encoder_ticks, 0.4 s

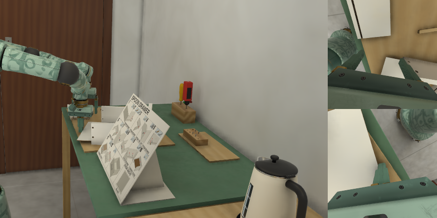R joints 84 25 -107 85 102 -79 31, 492 -127 24, 1 -1 -100, -83 56 -1, 0. L joints 79 -1 -85 50 102 -96 -44, 566 2 73, 3 -2 -100, 83 -56 4, 100. Torso joints 342. Base. Camera -136 -1708 644, 55 79 -28, 83 -56 7
3007,2333,828,3015,3205,1146,2395,0,2945,2042,1076,2619,3205,952,1553,100,342,0,0,2048

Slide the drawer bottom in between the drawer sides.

2994,2327,864,2876,3245,1139,2255,0,2945,2041,1076,2619,3205,952,1553,100,342,0,0,2048
